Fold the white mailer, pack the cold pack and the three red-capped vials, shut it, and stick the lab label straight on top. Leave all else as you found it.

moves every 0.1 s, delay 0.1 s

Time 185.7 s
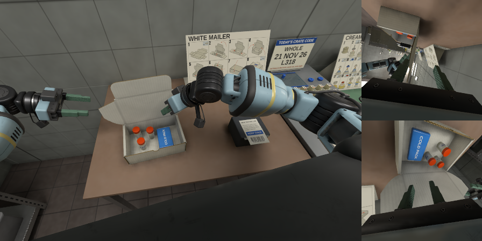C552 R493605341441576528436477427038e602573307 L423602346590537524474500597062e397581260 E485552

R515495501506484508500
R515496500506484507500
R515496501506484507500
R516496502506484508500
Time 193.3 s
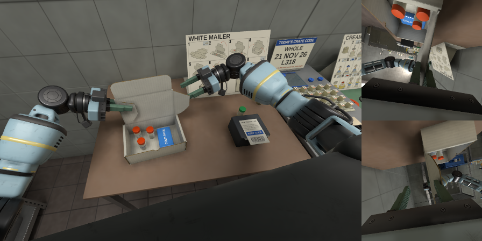C552 R506603358410538476526500403061e598580306 L460602342590538522476500597009e403595254 E485552

R472499474499497500500e497505499
R467497483499495500500e484502506
R465496493500496500500e475500510
R471495500500498500500
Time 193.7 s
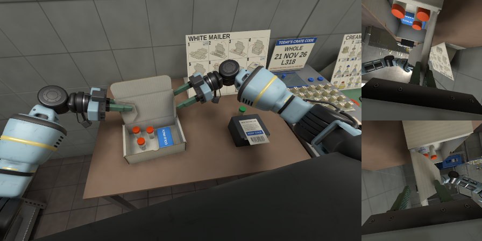C552 R496602349411537473529500404062e596581306 L459602342590538523475500597009e403595254 E485552

R484497501500499500500
R496500501
hold
R500500501500500500460
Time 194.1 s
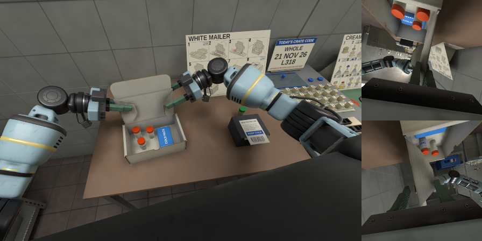C552 R489601349412538471532500405062e589581308 L459602342589538524474500596009e403595253 E485552

R500500500500500500460
R500500500500501500460
R500500501500501500460
hold
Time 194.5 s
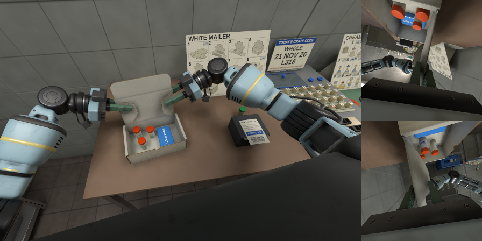C552 R489601349412538471531500405020e589581308 L460602342589538524474500597009e403595254 E485552

hold
hold
hold
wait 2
L499500502500498500536
